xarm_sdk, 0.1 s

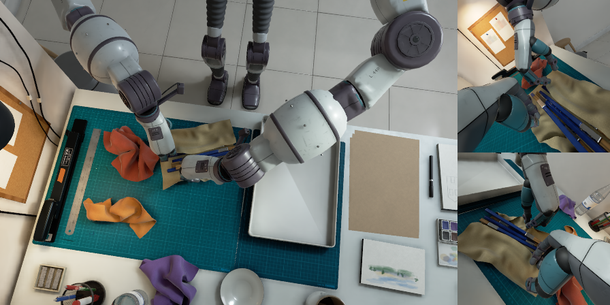R 605 -149 42, -30 -8 -95, 90 29 -31, 30, tips 21 33 153, 30 83 154, 6 83 154. L 702 -35 34, 1 -5 -100, -7 100 -5, 0, tips 21 -52 154, 30 -64 155, 6 -64 154. Base. Camera 924 78 1038, -29 -3 -96, -14 99 1
right.set_servo_cartesian([605.5, -148.6, 41.6, -161.8, -0.7, 107.5])
right.set_gripper_position(216)
right.move_thumb(21.4, 32.5, 152.9)
right.move_index(30.0, 83.0, 154.3)
right.move_middle(5.8, 83.2, 154.3)
left.set_servo_cartesian([702.3, -34.8, 34.1, -177.2, 0.4, -176.0])
left.set_gripper_position(0)
left.move_thumb(20.9, -52.0, 153.7)
left.move_index(30.0, -63.9, 155.1)
left.move_middle(6.2, -63.8, 154.1)
base.move(0.0, 0.0, 0.0)

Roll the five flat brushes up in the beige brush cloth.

right.set_servo_cartesian([599.8, -148.5, 36.1, -162.0, -0.7, 107.5])
right.move_thumb(21.5, 33.0, 153.0)
right.move_index(30.0, 82.7, 154.4)
right.move_middle(5.8, 82.8, 153.9)
left.set_servo_cartesian([702.0, -34.9, 33.9, -177.2, 0.4, -176.0])
left.move_thumb(22.1, -66.1, 148.7)
left.move_index(29.6, -54.0, 151.3)
left.move_middle(6.5, -59.8, 152.1)
base.move(0.0, 0.1, 0.0)
